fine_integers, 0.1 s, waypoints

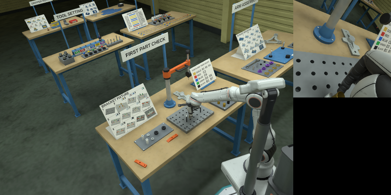R 585 223 73, 1 0 -100, 97 -26 1, 5, tips 21 49 176, 22 86 178, 9 64 90, -14 60 80, -31 60 72. Base. Camera -630 732 1211, 81 -13 -57, -25 -96 -14
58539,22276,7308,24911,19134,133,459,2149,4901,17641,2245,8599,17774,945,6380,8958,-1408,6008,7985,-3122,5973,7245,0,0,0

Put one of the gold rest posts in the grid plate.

58634,22247,7141,24742,19261,172,0,2319,6672,17086,2496,6920,17214,939,6380,8947,-1428,6045,7978,-3042,5904,7312,1,0,0
